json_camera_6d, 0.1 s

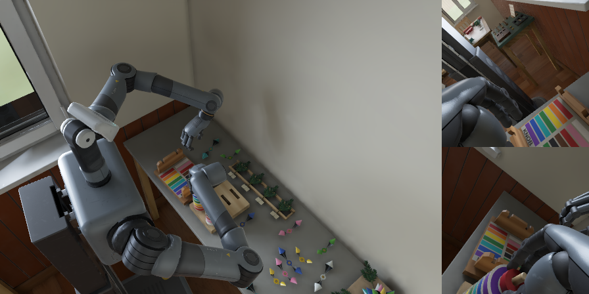R -89 153 1515, 1 63 78, -52 -66 54, 24, tips 16 27 123, 25 67 125, 6 68 125, -14 61 121. L -116 -28 1607, 1 62 78, 78 -49 38, 44, tips 16 -17 123, 26 -77 124, 6 -77 125, -15 -77 121. Camera 1479, -1 -62 -78
{"right": {"position": [-0.089, 0.153, 1.515], "rotation": [-0.852, 0.415, -0.320, -0.523, -0.661, 0.538], "gripper": 0.024, "thumb": [0.016, 0.027, 0.123], "index": [0.025, 0.067, 0.125], "middle": [0.006, 0.068, 0.125], "ring": [-0.014, 0.061, 0.121]}, "left": {"position": [-0.116, -0.028, 1.607], "rotation": [-0.623, -0.608, 0.492, 0.782, -0.491, 0.384], "gripper": 0.044, "thumb": [0.016, -0.017, 0.123], "index": [0.026, -0.077, 0.124], "middle": [0.006, -0.077, 0.125], "ring": [-0.015, -0.077, 0.121]}}

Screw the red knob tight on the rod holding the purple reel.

{"right": {"position": [-0.090, 0.156, 1.519], "rotation": [-0.990, 0.115, -0.081, -0.140, -0.770, 0.622], "gripper": 0.009, "thumb": [0.020, 0.051, 0.115], "index": [0.024, 0.052, 0.120], "middle": [0.006, 0.058, 0.122], "ring": [-0.014, 0.061, 0.121]}, "left": {"position": [-0.116, -0.028, 1.608], "rotation": [-0.623, -0.609, 0.491, 0.782, -0.491, 0.384], "gripper": 0.044, "thumb": [0.017, -0.016, 0.123], "index": [0.026, -0.077, 0.124], "middle": [0.006, -0.077, 0.125], "ring": [-0.015, -0.076, 0.121]}}
